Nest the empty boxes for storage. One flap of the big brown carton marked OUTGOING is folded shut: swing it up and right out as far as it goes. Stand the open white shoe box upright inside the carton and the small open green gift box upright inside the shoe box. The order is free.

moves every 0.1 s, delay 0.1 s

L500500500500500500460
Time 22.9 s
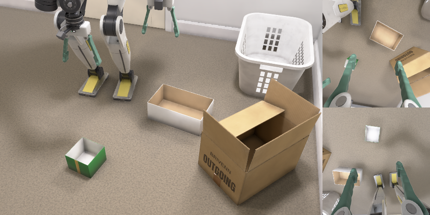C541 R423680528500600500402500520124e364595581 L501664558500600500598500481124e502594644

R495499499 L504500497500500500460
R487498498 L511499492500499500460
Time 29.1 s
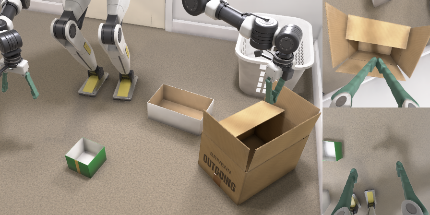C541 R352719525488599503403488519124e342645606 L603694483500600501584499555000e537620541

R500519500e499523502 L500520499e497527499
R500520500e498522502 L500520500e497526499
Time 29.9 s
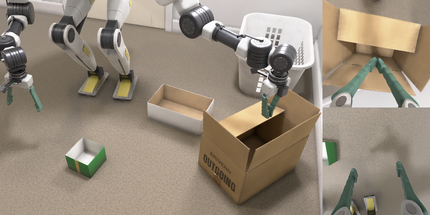C541 R352736525488599503403488519124e341665607 L602711482500600500584500555000e535643539

R500518499499500500500e495516500 L500518500e499518499
R500517499e495515500 L500518499e499517499
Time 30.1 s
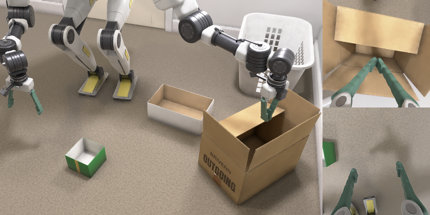C541 R351740525488599503403488519124e340668607 L602715482500600500584500555000e535647539

R500515499e496514501 L500516499e499516499
R500512500e497512501 L500512500e499514500
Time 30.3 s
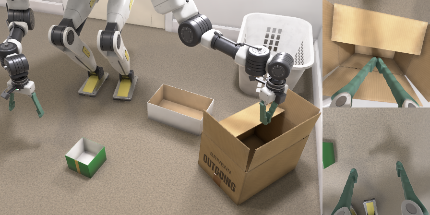C541 R351744525488599502403488519124e339672607 L602719482500600500584500555000e535651539

R500509501e497507501 L500508501e499509500
Re497503501 L500504500
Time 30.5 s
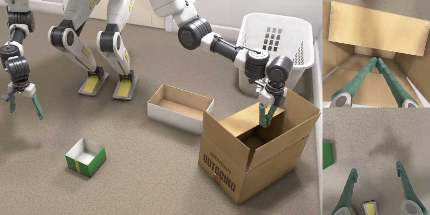C541 R351747525488599502403488519124e339675608 L602722482500600500584500555000e534654539

hold
R500501500
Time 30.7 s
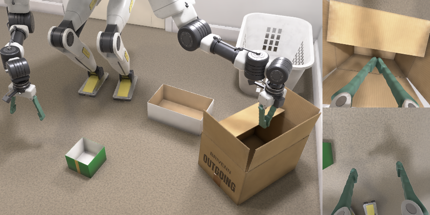C541 R351748525488599502403488519124e338675608 L602723482500600500584500555000e534655539

hold
hold
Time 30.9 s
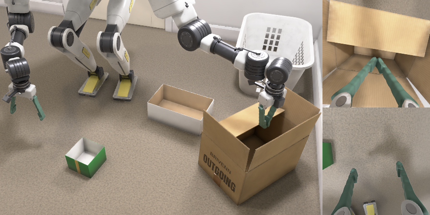C541 R352748525488599502403488519124e338675608 L602723482500600500584500555000e534655539

hold
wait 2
Le501501505
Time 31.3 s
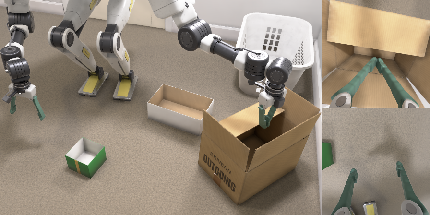C541 R352748525488599502403488519124e338675608 L602723482500600500584500555000e534655539

hold
hold
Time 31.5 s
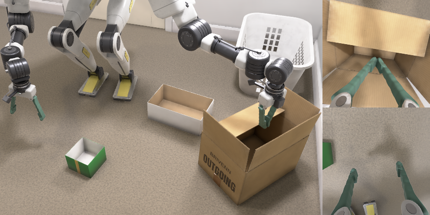C541 R351748525488599502403488519124e338675608 L602723482500600500584500555000e535655540

Le504499503
hold
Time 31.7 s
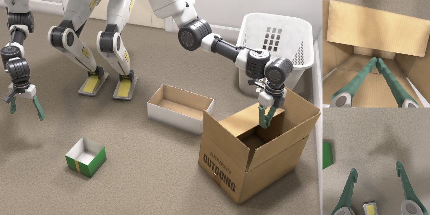C541 R352748525488599502403488519124e338675608 L602723482500600500584500555000e535655540

Le506498503
hold
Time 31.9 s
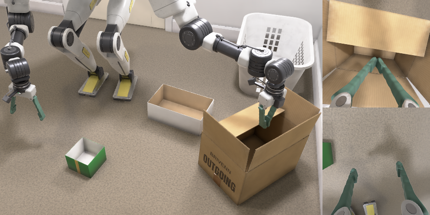C541 R352748525488599502403488519124e338675608 L602723482500600500584500555000e536655541

Le506496501
Le508495501
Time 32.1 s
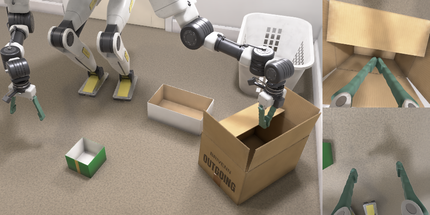C541 R351748525488599502403488519124e338675608 L602723482500600500584500555000e537654541

Le510494501
Le509494500
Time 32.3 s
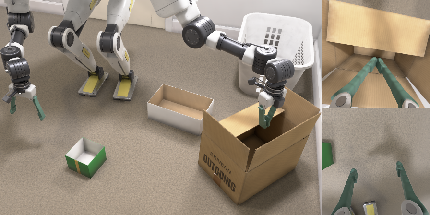C541 R352748525488599502403488519124e338675608 L603723482501600500584499555000e539653541

Le509493500
Le510493500
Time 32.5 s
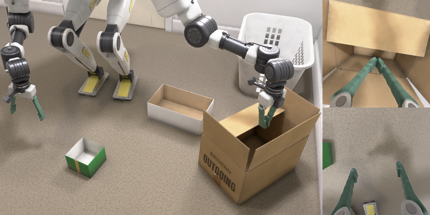C541 R351748525488599502403488519124e338675608 L603723482501600500584499555000e541652541

Le511492500
Le513490501
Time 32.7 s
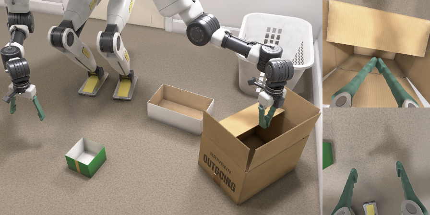C541 R351748525488599502403488519124e338675608 L602723482500600500584499555000e543651541

Le514489501
Le514489501
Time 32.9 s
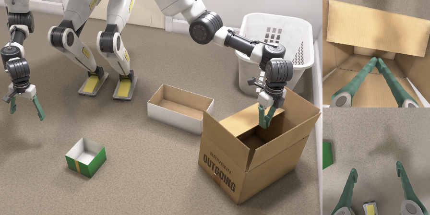C541 R352748525488599502403488519124e338675608 L603723482501600500584499555000e545649542

Le514488501
Le514487501
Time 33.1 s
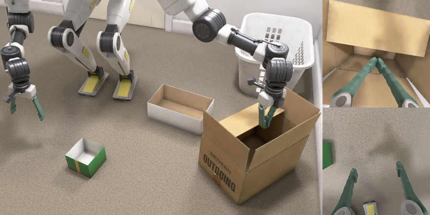C541 R351748525488599502403488519124e338675608 L603723482501600500584499555000e548646542

Le514487501
L499501500e513488501
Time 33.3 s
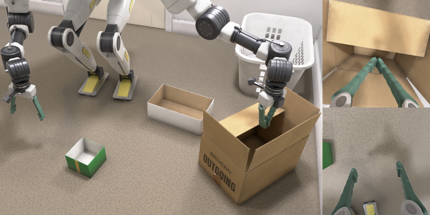C541 R352748525488599502403488519124e338675608 L602723482501600500584499555000e551643542

L500508501e508493502
L500517501e503498503
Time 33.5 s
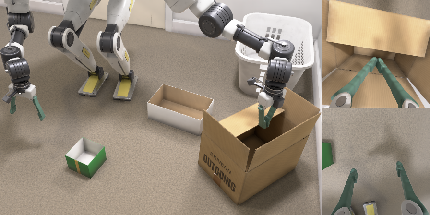C541 R351748525488599502403488519124e338675608 L602724482501600500584499555000e554641542

L498531501
L499542502
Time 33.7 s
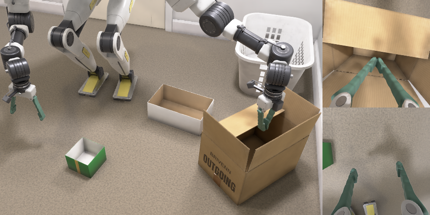C541 R352748525488599502403488519124e338675608 L602729482500600500584500555000e555640542

L499546502499501500500
L499545501
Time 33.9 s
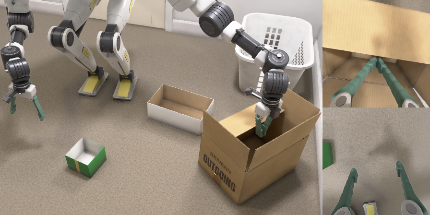C541 R352748525488599502403488519124e338675608 L602739483499600501584500555000e554640542

L500540502
L500532503
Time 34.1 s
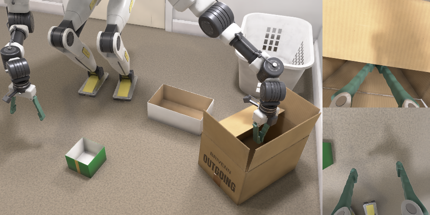C541 R351748525488599502403488519124e338675608 L601749484499600500584501554000e554639538

L501515502499500498500e499494491
L499497503500500498500
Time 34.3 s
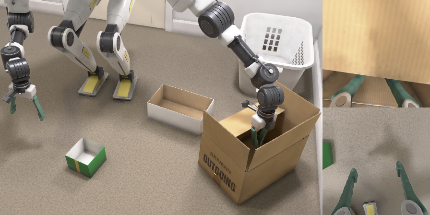C541 R352748525488599502403488519124e338675608 L601754484499600500584501554000e553636533

L497487505
L493481507
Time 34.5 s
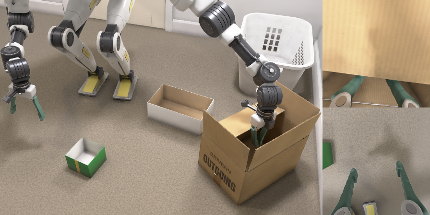C541 R351748525488599502403488519124e338675608 L601752485501600500584499554000e553637535

L493472507500500501500
L493465509
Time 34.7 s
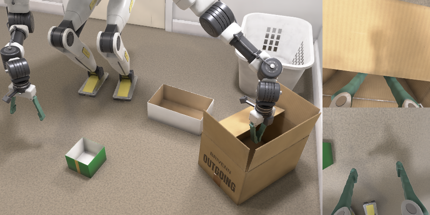C541 R351748525488599502403488519124e338675608 L600748487501600500584499554000e555640541

L493461510
L493466511
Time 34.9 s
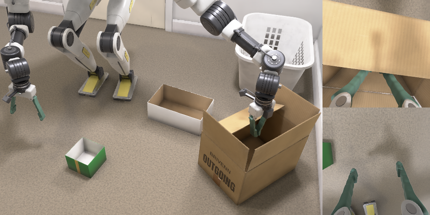C541 R351748525488599502403488519124e338675608 L598740489501600500584499554000e556642548

L494477509
L495484508e504498505
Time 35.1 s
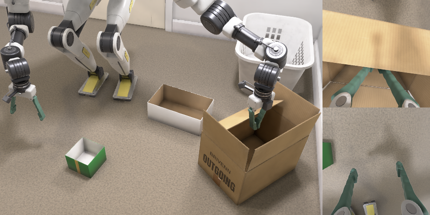C541 R352748525488599502403488519124e338675608 L597733491501600500584499554000e557643552

L498485505500500500500e514488508
L498484505e525476512
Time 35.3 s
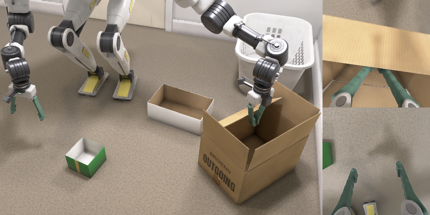C541 R352748525488599502403488519124e338675608 L596730493501600500584499554000e558643554

L496485508500500501500e529469515
L492483514e529467520
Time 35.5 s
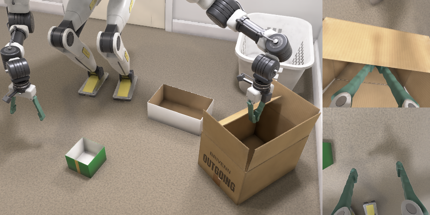C541 R351748525488599502403488519124e338675608 L595726494502600500584499554000e563638557

L487478519500500502500e526468527
L484476522e521472530
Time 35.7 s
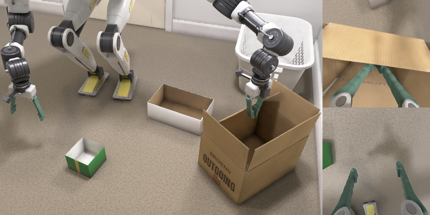C541 R352748525488599502403488519124e338675608 L593722498502600500584499554000e569631562

L483479524e516477529
L482482525e512480530
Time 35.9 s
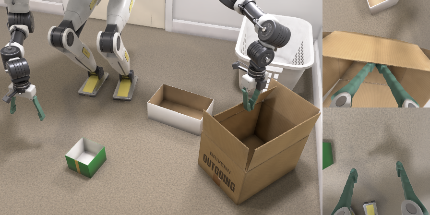C541 R351748525488599502403488519124e338675608 L590717503501600500584499554000e574625568

L481485527500502501500e508485532
L479491530498507499500e501495540
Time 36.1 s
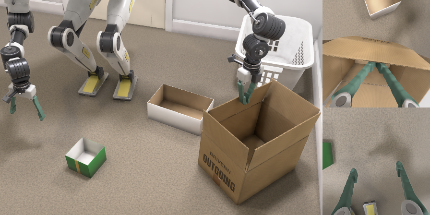C541 R351748525488599502403488519124e338675608 L586714509501600499584499554000e577621575

L479497531496511497500e495502545
L483503527495514496500e496496543
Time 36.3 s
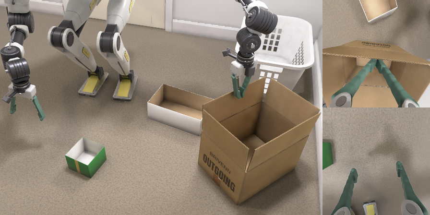C541 R352748525488599502403488519124e338675608 L581712516502600497588499548000e577620584

L486508522495516496500e499487537
L487511520495516495500e497488534
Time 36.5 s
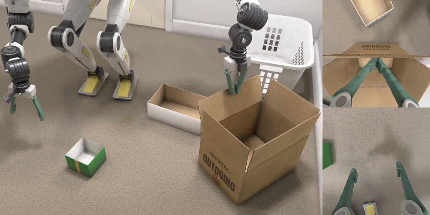C541 R351748525488599502403488519124e338675608 L577713521505600493592498538000e576619594

L487514519495516494500
L488518519495516494500
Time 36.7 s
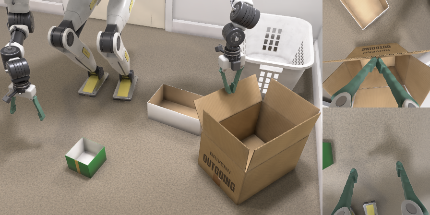C541 R352748525488599502403488519124e338675608 L574716526509599488596495526000e576616601

L489519517496514494500
L491516513496512495500
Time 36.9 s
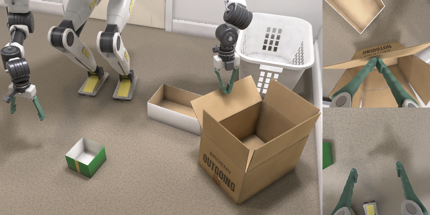C541 R352748525488599502403488519124e338675608 L572720530511598484598491515000e573618609

L494512509497509497500
L497506505
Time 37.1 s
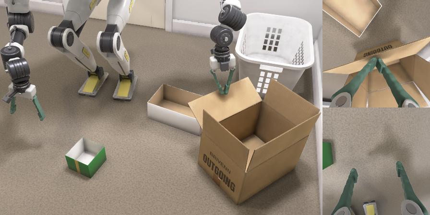C541 R352748525488599502403488519124e338675608 L570723533513597480599488507000e569619616

hold
L500502500500500500500
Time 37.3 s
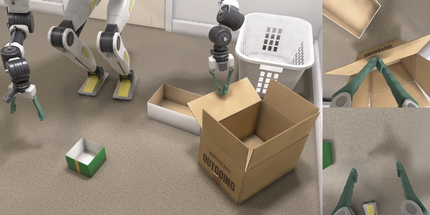C541 R351748525488599502403488519124e338675608 L570724533513597479599487505000e568620618

hold
L500499500500500500540
L500492500500501500500
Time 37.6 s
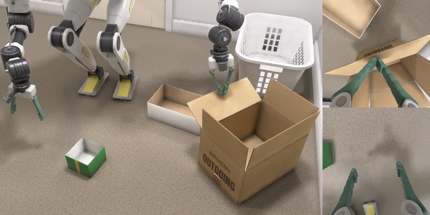C541 R352748525488599502403488519124e338675608 L570724533514597479599487505000e568620618

L494484501500503499500
L480478502501509498500
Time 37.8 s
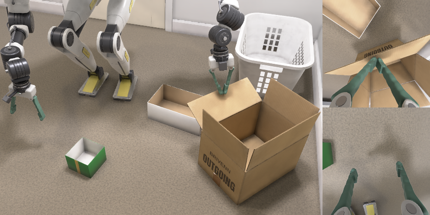C541 R352748525488599502403488519124e338675608 L570722533513597479599487504000e568619619

L467477504502514497500
L459482505502517496500
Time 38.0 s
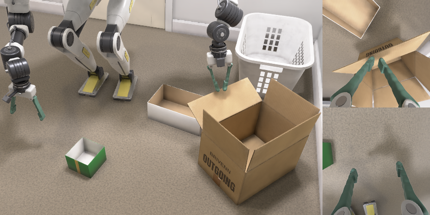C541 R351748525488599502403488519124e338675608 L565718534514597479599486498019e569616619

L454489506503517496500
L452496504503517496500
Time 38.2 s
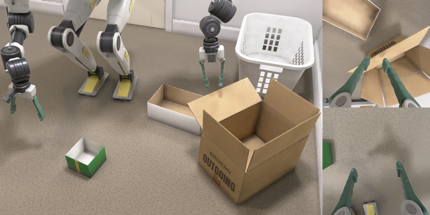C541 R351748525488599502403488519124e338675608 L557713535514597478597482485040e570614619

L453500500502517497500
L455505496502516497500
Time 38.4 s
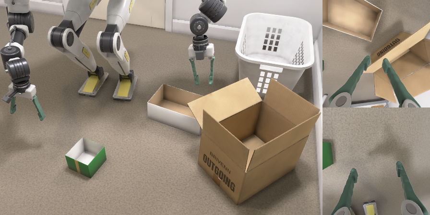C541 R351748525488599502403488519124e338675608 L546712536515597478594479472040e572615615

L459510492503515497500
R500500500 L465513489503514498500
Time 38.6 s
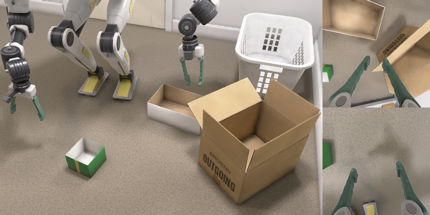C541 R351748525488599502403488519124e338675608 L536713536515596478589477460040e573618608

L470514487502513498500
L472516485502513498500e483537474
